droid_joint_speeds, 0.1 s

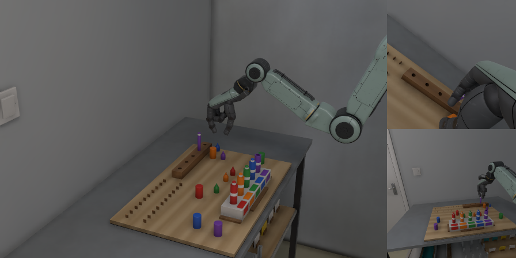R joints -13 15 107 -1 -85 1, 636 146 170, -1 0 -100, 98 20 -1, 12, tips 20 34 149, 20 79 150, 8 52 90, -14 48 79. Torso joints 700. Base. Camera -293 1582 899, 54 -74 -39, -81 -59 0

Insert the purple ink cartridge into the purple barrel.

[0.23, 0.41, -0.67, 0.14, 0.26, -0.20, 0.89, 0.000, 0.000, 0.000, 0.000, 0.000, 0.000, 0.000, 0.000, 0.000, 0.000, 0.000, 0.000, 0.000, 0.000, 0.000, 0.00]
